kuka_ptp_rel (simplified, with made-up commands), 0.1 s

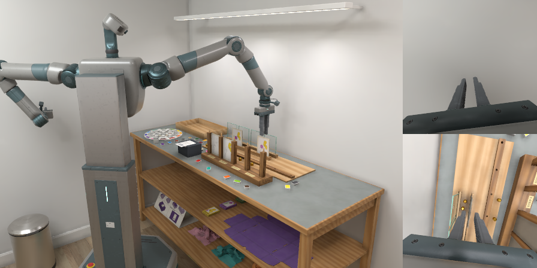R joints -46 125 -36 80 -5 34 76, 361 -788 170, -1 0 -100, -71 70 0, 26. L joints 16 98 -92 129 121 96 146, 361 652 294, 87 49 4, 50 -87 -1, 22. Torso joints 839. Base. Camera -1623 -722 774, 94 15 -30, 15 -99 -2

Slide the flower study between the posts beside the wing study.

R: PTP_REL {A1 -0.87, A2 -0.34, A3 0.71, A4 -0.26, A5 -0.04, A6 -0.33, A7 0.03}
